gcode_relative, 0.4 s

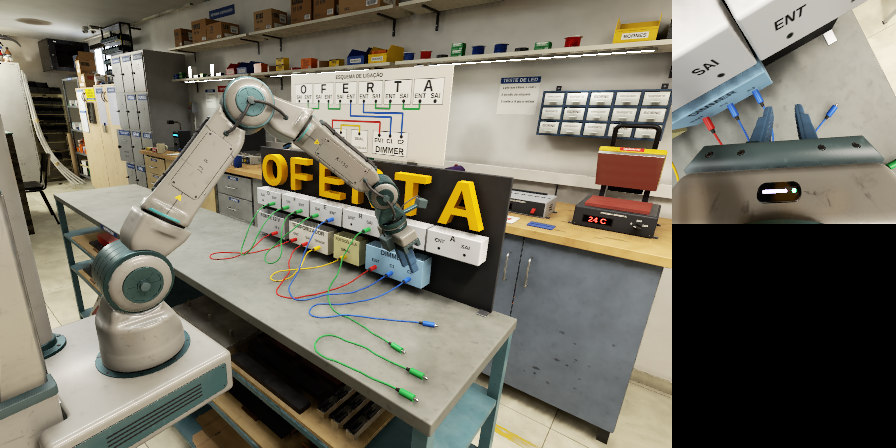R 634 -251 981, 40 -18 -90, -42 -91 0, 30. Base. Camera -177 -680 1363, 73 61 -29, 65 -76 2

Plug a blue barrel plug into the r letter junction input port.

G91 G1 X-43.9 Y-47.9 Z-13.3 A-0.2 B0.0 C-25.2 S30.5
